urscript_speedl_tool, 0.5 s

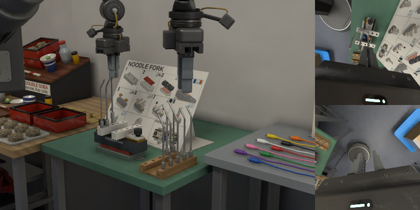R 57 198 968, -1 100 0, 17 0 -99, 28. L -145 277 1534, 0 100 0, 67 0 74, 4. Base. Camera 549, 0 24 97, 100 0 0

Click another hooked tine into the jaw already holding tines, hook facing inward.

speedl(in_tool([0.000, 0.000, 0.000, 0.00, 0.00, 0.00]), a=5) # right
rq_move(190) # right
speedl(in_tool([0.001, 0.002, 0.013, 0.01, 0.01, 0.00]), a=5) # left
rq_move(254) # left
set_base([0.000, 0.000, 0.000])
